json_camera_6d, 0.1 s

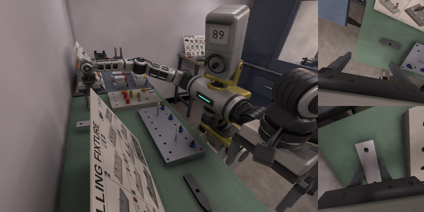R -389 -23 908, -6 86 50, 95 -11 30, 39. L 205 160 337, -6 87 50, -47 -47 75, 110. Base. Camera 449, 6 -86 -50
{"right": {"position": [-0.389, -0.023, 0.908], "rotation": [-0.319, -0.489, 0.812, 0.946, -0.113, 0.304], "gripper": 0.039}, "left": {"position": [0.205, 0.160, 0.337], "rotation": [-0.882, 0.187, -0.433, -0.468, -0.465, 0.751], "gripper": 0.110}, "base": [0.000, 0.000, 0.000]}

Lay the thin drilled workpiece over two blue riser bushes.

{"right": {"position": [-0.386, -0.048, 0.893], "rotation": [-0.320, -0.488, 0.812, 0.946, -0.111, 0.305], "gripper": 0.024}, "left": {"position": [0.205, 0.160, 0.337], "rotation": [-0.882, 0.187, -0.433, -0.468, -0.465, 0.751], "gripper": 0.110}, "base": [0.000, 0.000, 0.000]}
